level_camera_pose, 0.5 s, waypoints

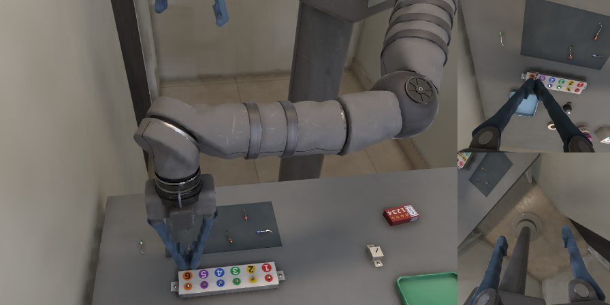R -76 325 749, 0 100 0, -90 0 44, 124. L -70 576 353, 1 99 -13, 99 0 13, 0. Camera 639, 0 69 73, 100 0 0
R481581437500600500410500544124 L482644338501599487599500513000

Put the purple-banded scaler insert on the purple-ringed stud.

L485643334506585448599500511000
